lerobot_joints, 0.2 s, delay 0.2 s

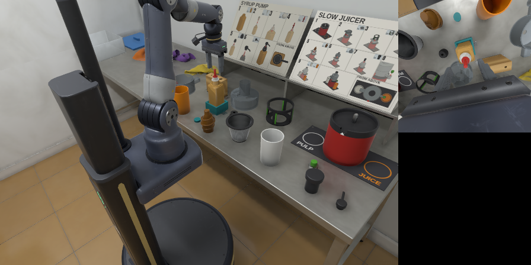R joints -17 21 88 0 72 17, 451 122 228, -1 -1 -100, -1 100 -1, 62. Torso joints 482. Base. Camera -293 -681 727, 48 62 -62, 75 -66 -9
{"j1.pos": -17.3, "j2.pos": 20.9, "j3.pos": 87.9, "j4.pos": -0.1, "j5.pos": 71.6, "j6.pos": 17.0, "grip.pos": 56, "t1.pos": 482.0, "forward.pos": 0.0, "left.pos": 0.0, "turn_left.pos": 0.0}

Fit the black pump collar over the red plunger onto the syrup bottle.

{"j1.pos": -7.0, "j2.pos": 16.7, "j3.pos": 88.4, "j4.pos": 0.2, "j5.pos": 75.4, "j6.pos": -24.7, "grip.pos": 57, "t1.pos": 481.9, "forward.pos": 0.1, "left.pos": -0.1, "turn_left.pos": 0.0}
